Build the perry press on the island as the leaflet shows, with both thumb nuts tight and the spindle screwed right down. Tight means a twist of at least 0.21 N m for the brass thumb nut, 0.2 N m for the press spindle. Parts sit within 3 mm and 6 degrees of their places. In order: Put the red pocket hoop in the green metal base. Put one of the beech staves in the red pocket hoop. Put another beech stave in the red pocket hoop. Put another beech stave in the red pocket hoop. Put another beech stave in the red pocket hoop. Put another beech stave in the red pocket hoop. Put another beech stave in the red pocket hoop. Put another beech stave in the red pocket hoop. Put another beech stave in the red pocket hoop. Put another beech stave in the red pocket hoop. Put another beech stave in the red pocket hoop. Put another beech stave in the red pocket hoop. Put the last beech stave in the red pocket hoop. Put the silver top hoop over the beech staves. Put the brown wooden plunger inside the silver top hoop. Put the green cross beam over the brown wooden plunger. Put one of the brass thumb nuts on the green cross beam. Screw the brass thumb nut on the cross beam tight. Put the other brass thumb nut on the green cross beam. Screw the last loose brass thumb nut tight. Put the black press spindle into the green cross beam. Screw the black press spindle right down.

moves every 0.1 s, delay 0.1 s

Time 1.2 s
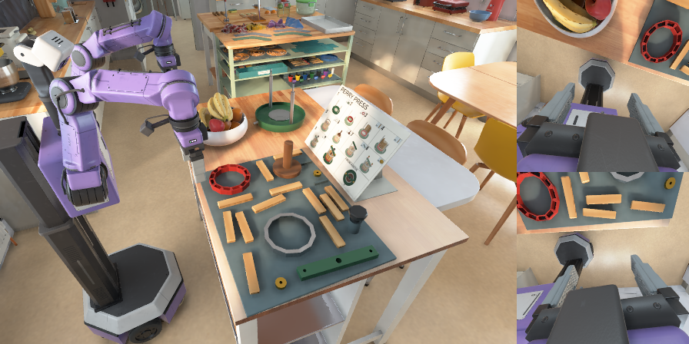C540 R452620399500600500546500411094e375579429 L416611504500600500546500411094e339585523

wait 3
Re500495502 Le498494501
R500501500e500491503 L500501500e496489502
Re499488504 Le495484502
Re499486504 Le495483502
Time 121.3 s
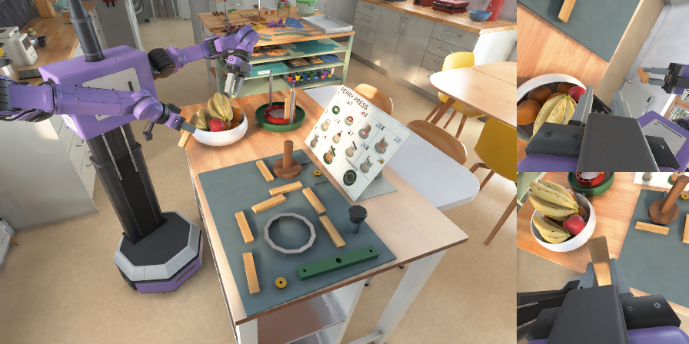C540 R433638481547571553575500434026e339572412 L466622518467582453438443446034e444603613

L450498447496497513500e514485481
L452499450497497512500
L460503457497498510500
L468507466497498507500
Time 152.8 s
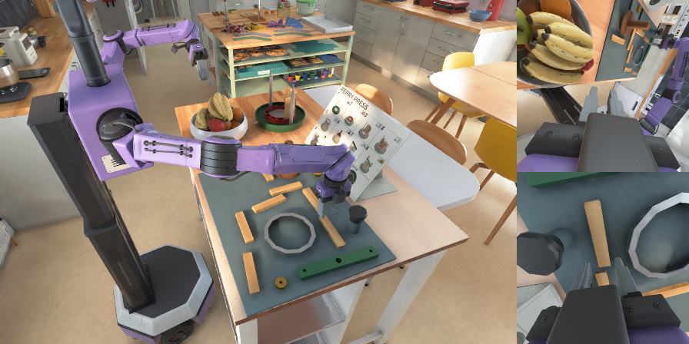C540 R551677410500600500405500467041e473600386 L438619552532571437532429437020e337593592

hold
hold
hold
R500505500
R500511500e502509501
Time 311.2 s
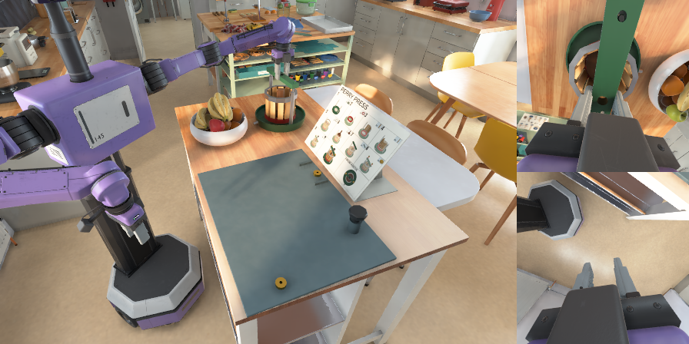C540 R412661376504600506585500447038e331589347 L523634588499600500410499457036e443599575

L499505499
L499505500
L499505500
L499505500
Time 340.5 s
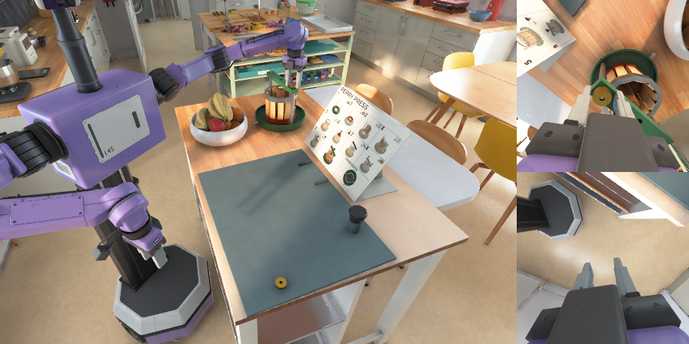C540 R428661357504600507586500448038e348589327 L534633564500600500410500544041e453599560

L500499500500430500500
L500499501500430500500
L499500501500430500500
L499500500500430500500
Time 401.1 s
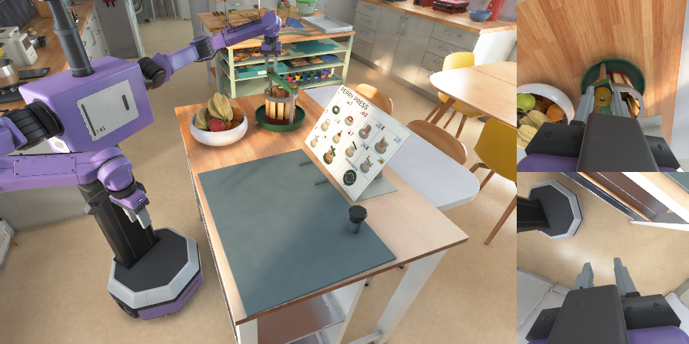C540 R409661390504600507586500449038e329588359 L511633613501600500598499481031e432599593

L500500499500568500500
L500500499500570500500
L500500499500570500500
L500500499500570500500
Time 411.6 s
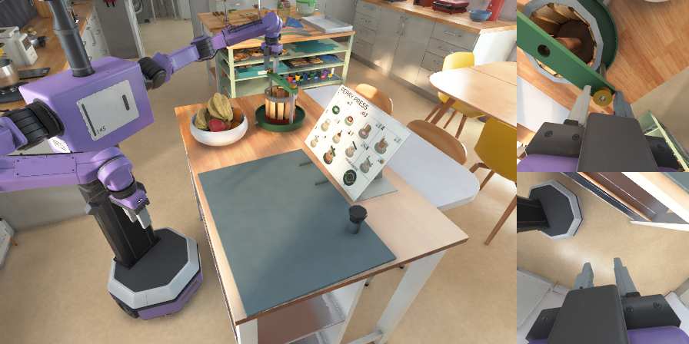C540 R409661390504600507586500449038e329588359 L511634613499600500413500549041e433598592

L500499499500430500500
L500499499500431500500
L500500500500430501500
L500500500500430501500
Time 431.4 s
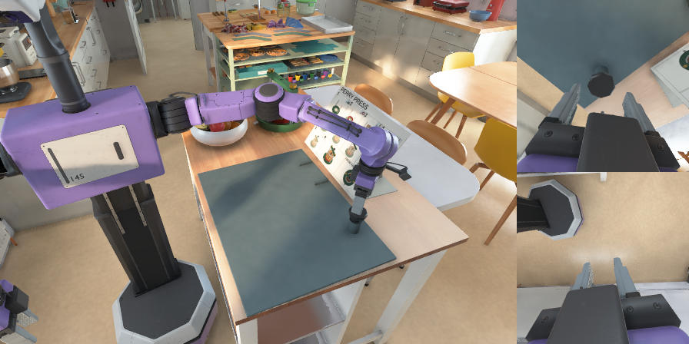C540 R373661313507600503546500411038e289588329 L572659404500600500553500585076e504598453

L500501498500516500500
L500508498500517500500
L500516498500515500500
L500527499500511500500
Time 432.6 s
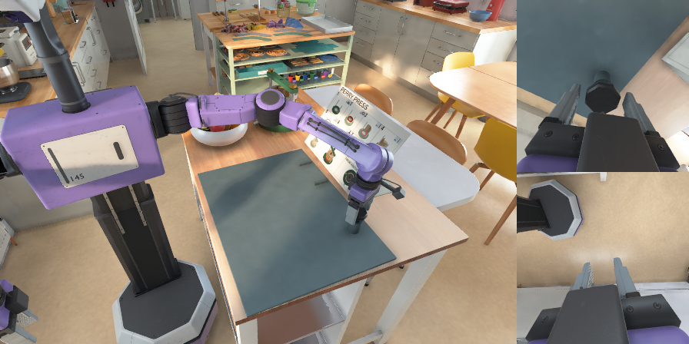C540 R373661313507600503546500411038e289588329 L572671403500600500572500569076e504602451

L500500500500500500460
L500500500500500500490
L500500500500500500490
L500500500500500500490
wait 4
L500493500
L500483500
L499464500
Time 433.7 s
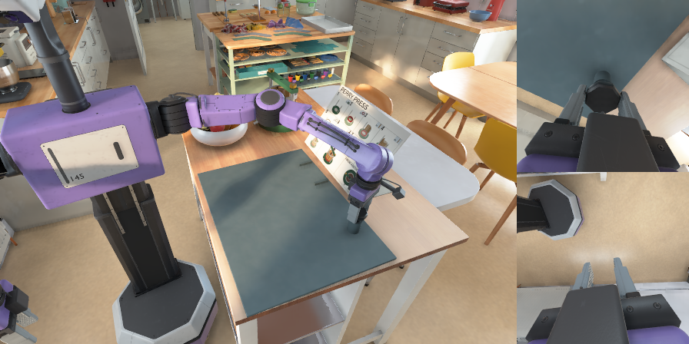C540 R373661313507600503546500411038e289588329 L572671403500600500572500569057e504602451

L495449499500499500500
L485438497500497500500
L473436495500495500500
L460441493500492501500
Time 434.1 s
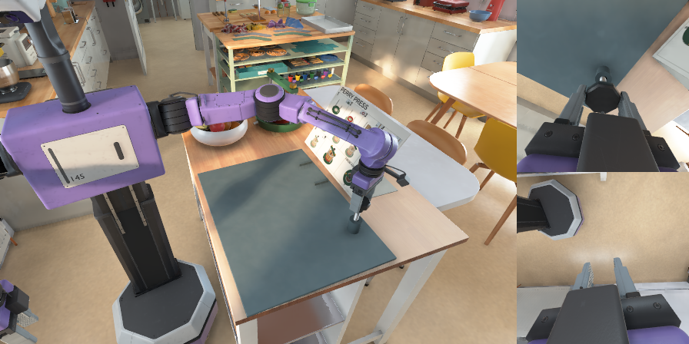C540 R374661313507600503546500411038e289588329 L571657403500600500572500570057e504598454

L450450491500490501500
L440464489501488501500
L434477488501487501500
L431489487501487501500
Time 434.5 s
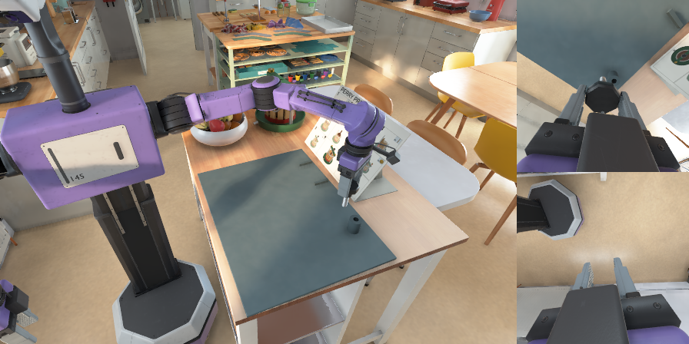C540 R373661313507600503546500411038e289588329 L556639400501600500564500577057e502596464

L429495487500486501500
L429499487500486501500
L429499487500486501500
L429500487500486501500
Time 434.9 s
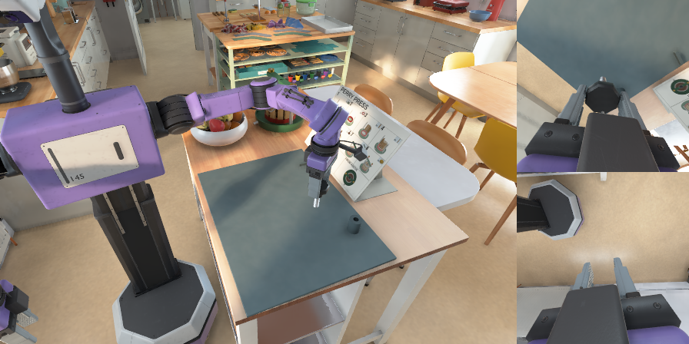C540 R373661313507600503546500411038e289588329 L533637396501600500551500586057e501599472

L431500487500487501500
L440500489500488501500
L453500492500491502500
L470500495500494502500
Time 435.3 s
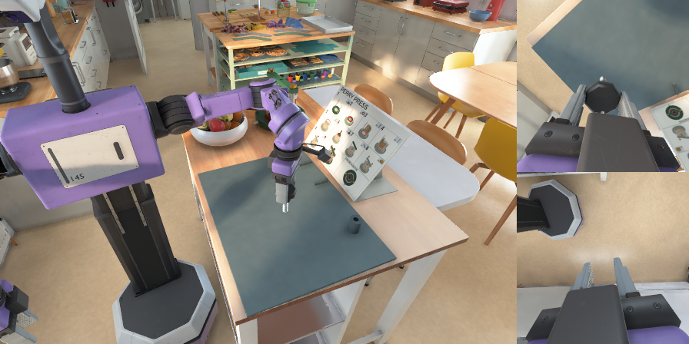C540 R373661313507600503546500411038e289588329 L511637392501600500538500593057e500600473

hold
L494500499
hold
hold
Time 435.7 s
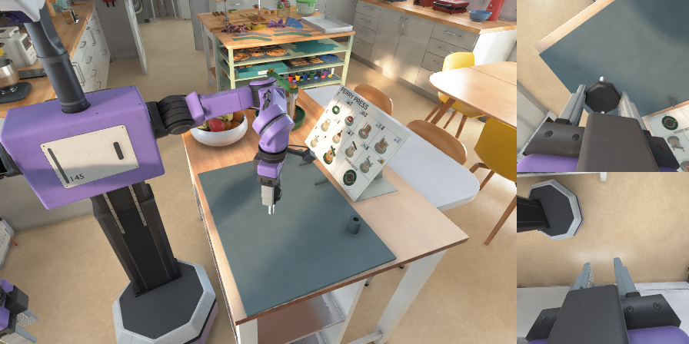C540 R373661313507600503546500411038e289588329 L504637390500600500533500595057e500600472

hold
hold
L500499500
B494500499
B485500497
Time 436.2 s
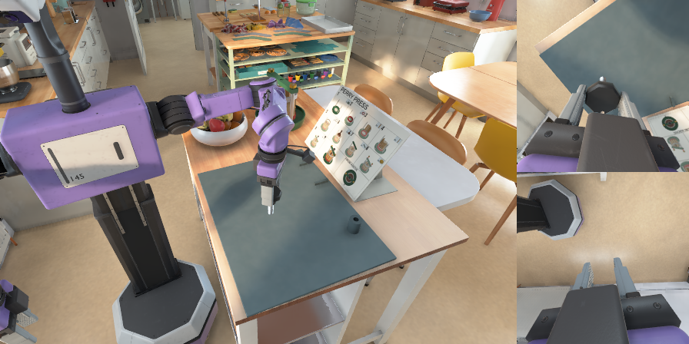C540 R373661313507600503546500411038e289588329 L503637390500600500533500595057e500600472

B473500495
B462500492
B452500490
B444501488
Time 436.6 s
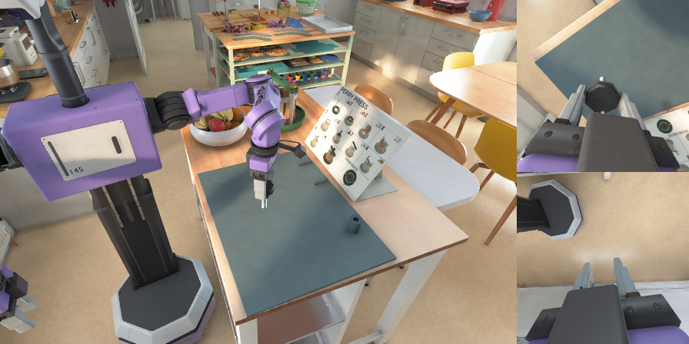C540 R366661324507600504545500411038e284588339 L497637399499600500534500594057e496599480

L499498502500500499500 B438501487
B433501488
B430501489
B429501487
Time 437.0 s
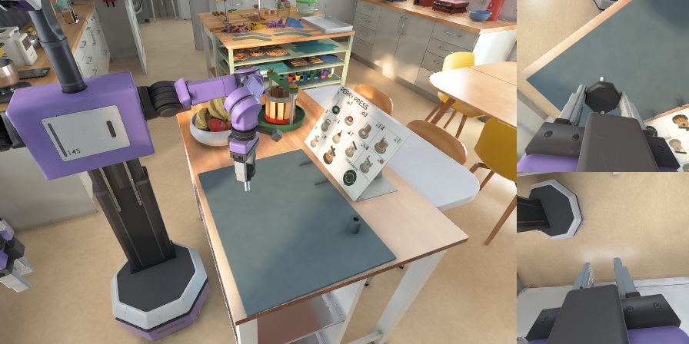C540 R350661347507600503542500409038e269588364 L484637418500600500537500593057e486599497

B431501487
B434501488
B440501489
B447501491
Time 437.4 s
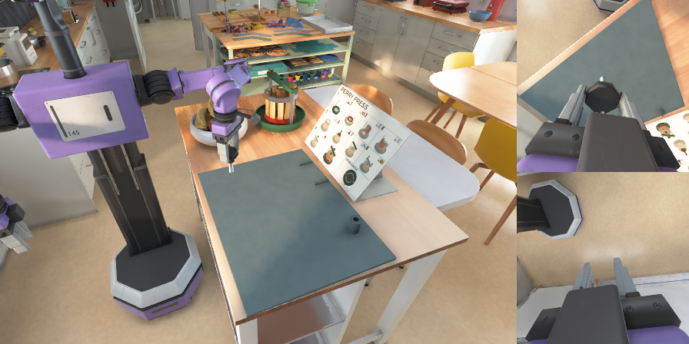C540 R334661374508600502538499408038e254588393 L470636439500600500541500591057e476599518

B456500493
L501501498 B465500495
B477500495
B488500497
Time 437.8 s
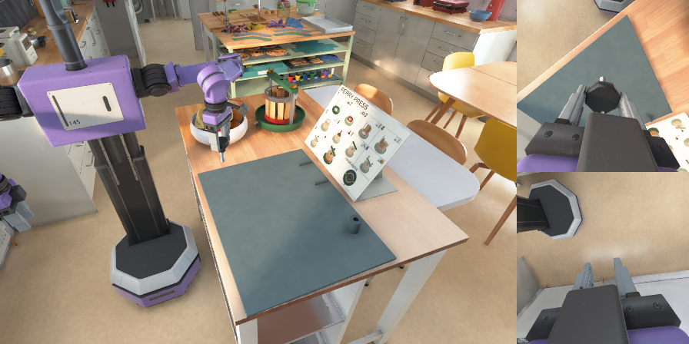C540 R325661390508600502536499407038e244588413 L463636453501600500543500590057e469599533

B497500504
B500500517
B501500533
L501499502 B500500549
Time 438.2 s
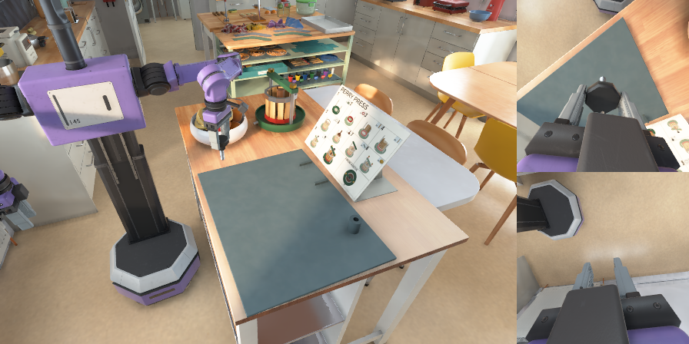C540 R328661390508600503539500408038e244588415 L464637456500600500540499591057e468599537

R502498503 B500500561
L501499504 B500500570
B500500574
B500500575
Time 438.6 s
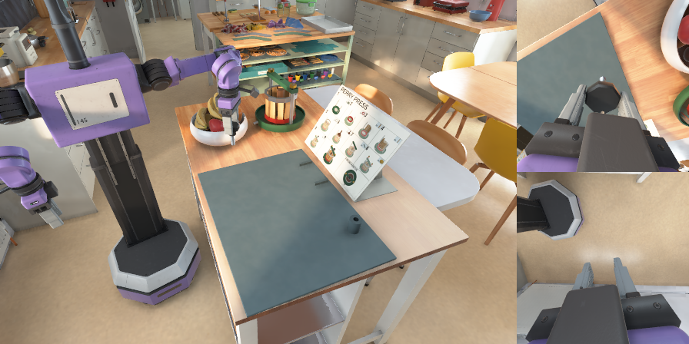C540 R350661392507600504555499416038e262588401 L472637482500600500523500597057e462600559

B500500573
B500500567
B500500556
B500500543
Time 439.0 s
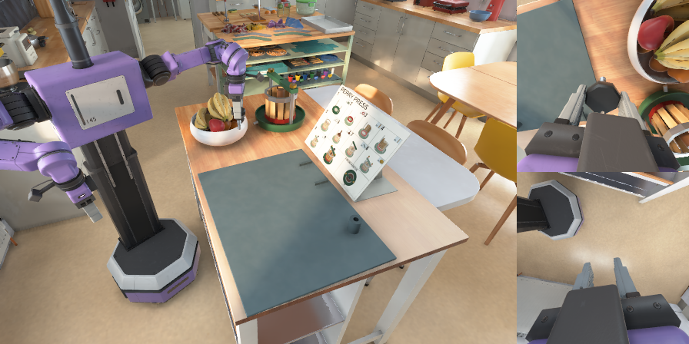C540 R374661397506600505570500429038e287588389 L476637510500600500503500600057e450600585

L499499498 B500500528
R498501498 B500500512
L499499497
hold
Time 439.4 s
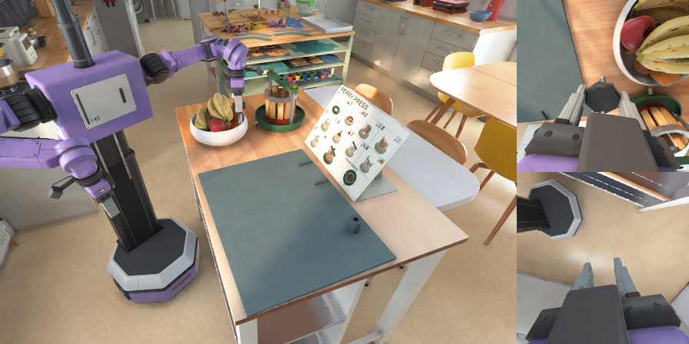C540 R382661401505600506575500434038e298588385 L475637520500600500496500600057e443600595

hold
hold
hold
L506492505
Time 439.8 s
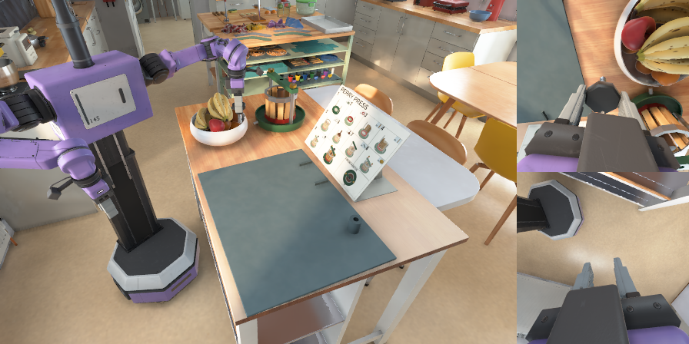C540 R382661400506600506575500434038e297588385 L475637519500600500497500600057e443599594

L512482510
L523468517
L532458524
L540453527
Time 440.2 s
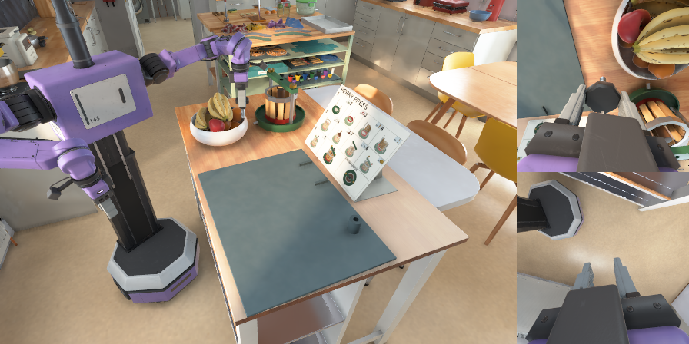C540 R382661400506600506575500434038e297588385 L480630522500600500497500600057e443599594

L546452528
L551458530
L554467534
L552479539
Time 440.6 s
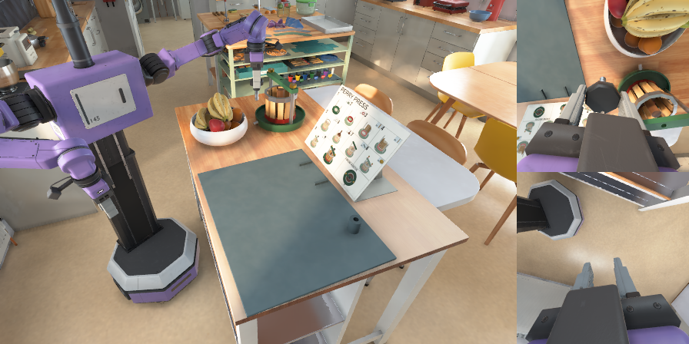C540 R382661400506600506575500434038e297588385 L496615532500600500497500600057e444593591

L547490545
L538497552
L528500558
L517500564
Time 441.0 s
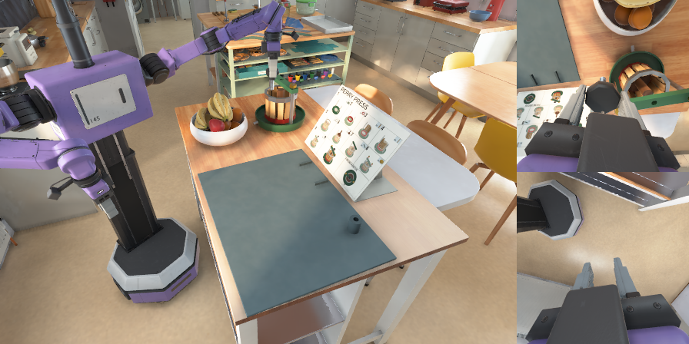C540 R382661400506600506575500434038e297588385 L511612547500600500497500600057e446589588

L509499568
L505500571
L503500570
L504501563
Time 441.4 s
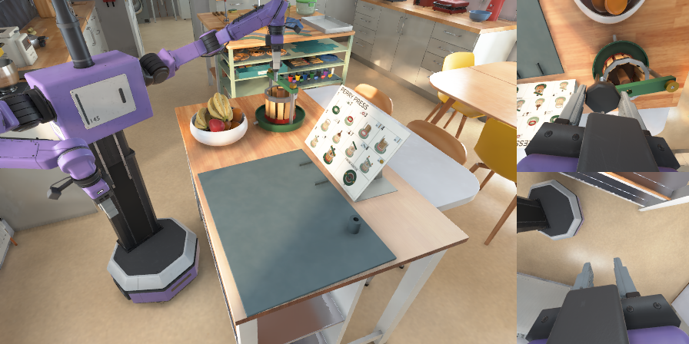C540 R382661400506600506575500434038e297588385 L515612570500600499497501600057e443593593

L505501553501499501500
L504504536
L503506520
L501506508
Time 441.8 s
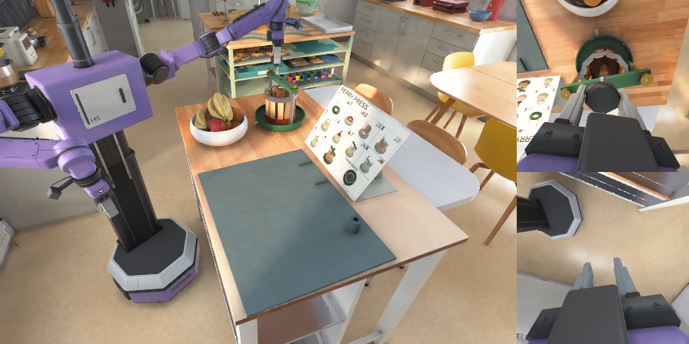C540 R382661400506600506575500434038e297588385 L516612586499600500496500600057e442595595

hold
hold
hold
hold
L506500500
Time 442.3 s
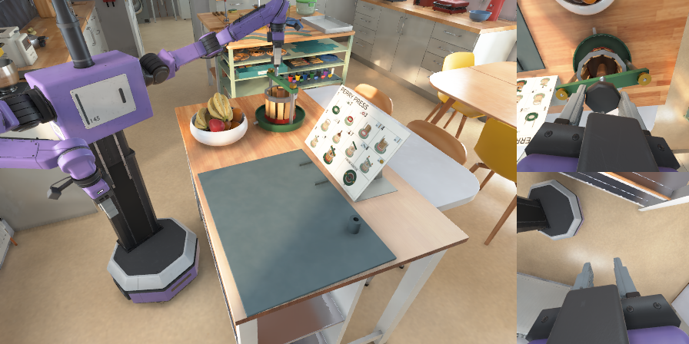C540 R382661400506600506575500434038e297588385 L517614588500600500496500600057e442596595

L512501500500500499500
L517504500
L518506500
L513507501
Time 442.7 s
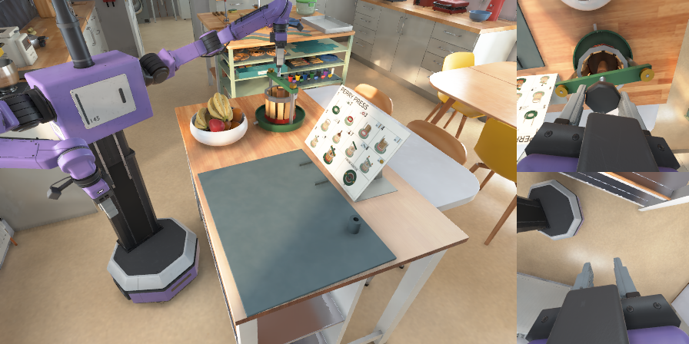C540 R382661400506600506575500434038e297588385 L520615588500600500496500600057e443594593

L507505500
L502503500
hold
hold
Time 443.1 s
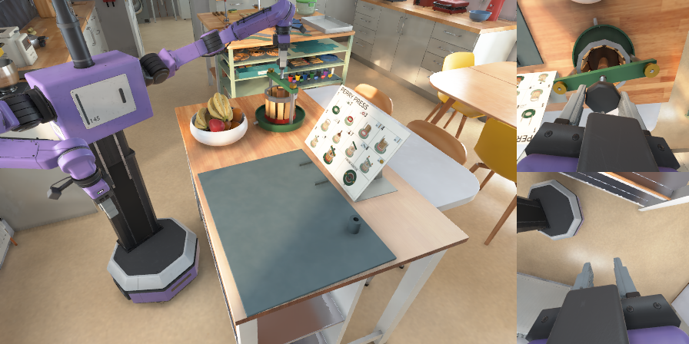C540 R382661400506600506575500434038e297588385 L523617588500600500496500600057e445592591

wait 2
L500500500
L500501500
L499504500
L499505500
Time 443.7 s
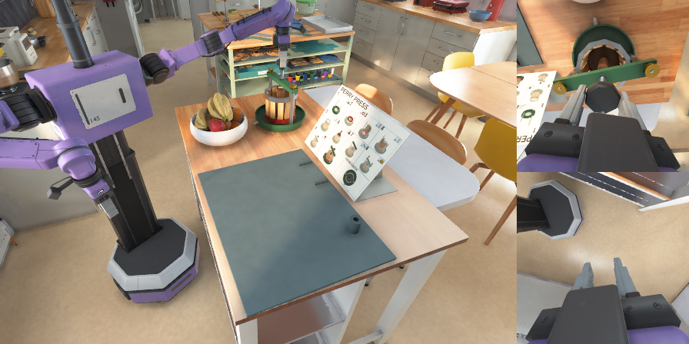C540 R382661400506600506575500434038e297588385 L523617588500600500496500600057e445593591

L499505500
L500503500
hold
L499499500
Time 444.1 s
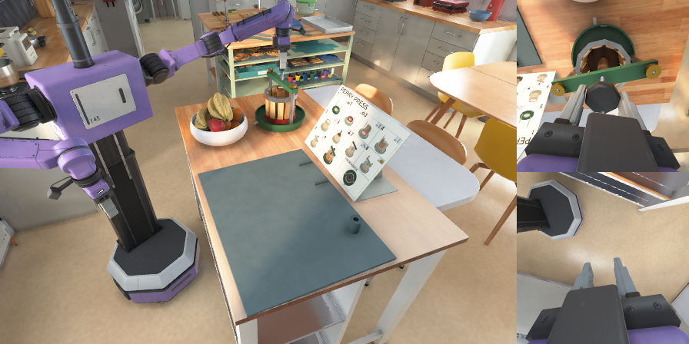C540 R382661400506600506575500434038e297588385 L523619588500600500496500600057e444594592

hold
hold
hold
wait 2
L499499500500515501500
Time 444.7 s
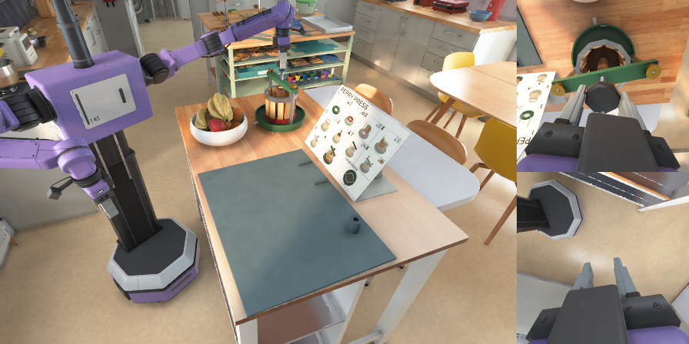C540 R382661400506600506575500434038e297588385 L523619588500600500496500600057e444594592

L499499500500530501500
L499500500500546501500
L499500500500553500500
L499500500500553500500
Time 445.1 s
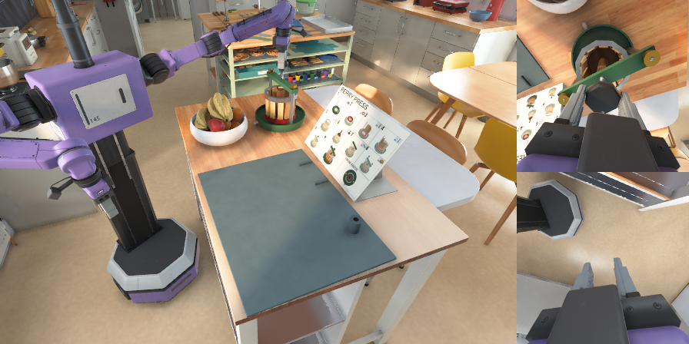C540 R382661400506600506575500434038e297588385 L523619588500600500531500595057e445594591

L499500500500547500500
L499499500500532500500
hold
hold
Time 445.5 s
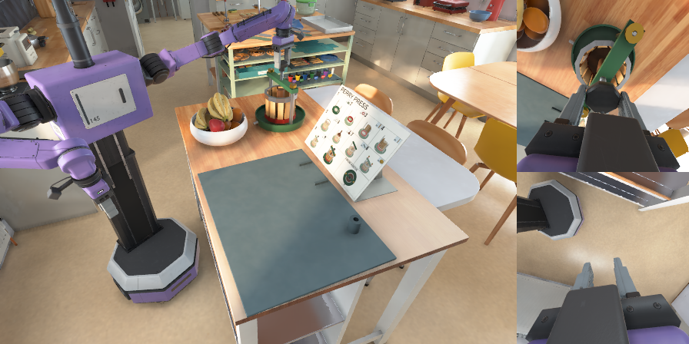C540 R382661400506600506575500434038e297588385 L523619588500600500572500569057e445594591

L499499500
hold
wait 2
L499499500500484500514
L499499500500466500510
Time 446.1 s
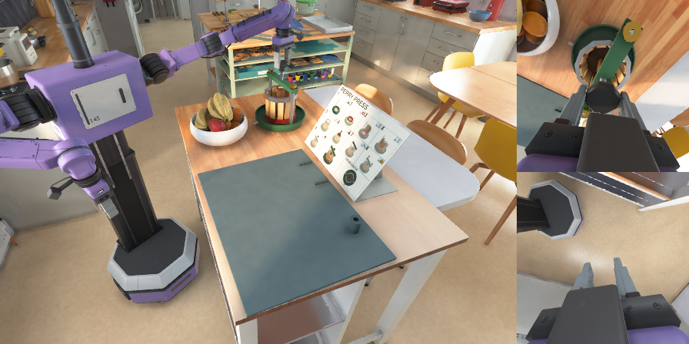C540 R382661400506600506575500434038e297588385 L523619588500600500574500568057e445594591

L500500500500448500500
L500500500500439500500
L500501500500434500500
L500500500500433500500
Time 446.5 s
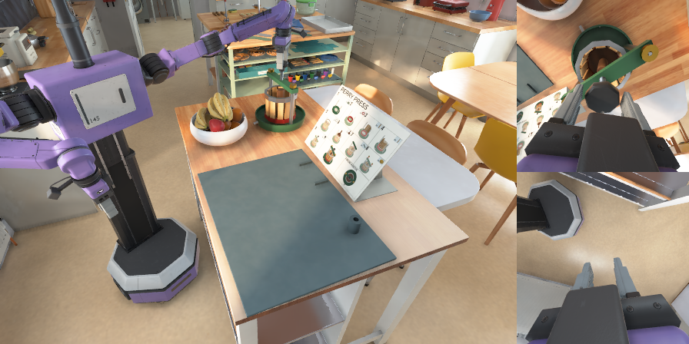C540 R382661400506600506575500434038e297588385 L523619588500600500524500597067e445593591

L500500500500432500500
L500500500500432500500
L499500500500432500500
L499500500500432500500
